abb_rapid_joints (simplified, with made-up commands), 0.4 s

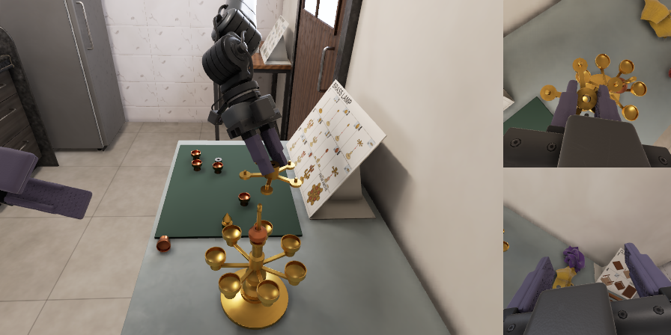R joints -38 12 3 134 -22 -11 -41, 398 -170 430, 89 42 -17, 38 -48 79, 94. L joints 32 57 -77 119 -8 -52 78, 439 179 285, 62 -17 -77, -27 -96 0, 26. Torso joints 727. Base. Camera 651 -263 597, -42 72 -55, 85 52 3
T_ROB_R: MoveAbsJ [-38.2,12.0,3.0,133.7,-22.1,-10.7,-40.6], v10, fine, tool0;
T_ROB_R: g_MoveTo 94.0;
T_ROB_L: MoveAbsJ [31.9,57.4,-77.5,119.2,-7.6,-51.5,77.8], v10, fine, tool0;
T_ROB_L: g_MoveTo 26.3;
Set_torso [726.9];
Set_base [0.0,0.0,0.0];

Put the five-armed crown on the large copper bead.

T_ROB_R: MoveAbsJ [-38.1,12.1,3.0,133.8,-22.1,-10.8,-40.5], v10, fine, tool0;
T_ROB_L: MoveAbsJ [35.7,45.4,-72.7,118.1,-23.5,-61.3,88.2], v300, fine, tool0;
T_ROB_L: g_MoveTo 16.9;
Set_base [0.0,-0.1,0.0];
